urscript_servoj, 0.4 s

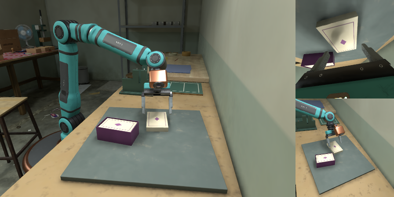R joints 21 4 103 -36 61 79, 657 -352 74, 5 -57 -82, 100 9 0, 101. Camera 699 -1070 421, -10 92 -37, 99 11 0
servoj([0.3659, 0.0690, 1.8056, -0.6342, 1.0577, 1.3791])
rq_move(20)

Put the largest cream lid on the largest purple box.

servoj([0.3651, 0.0781, 1.8280, -0.6445, 1.0389, 1.4069])
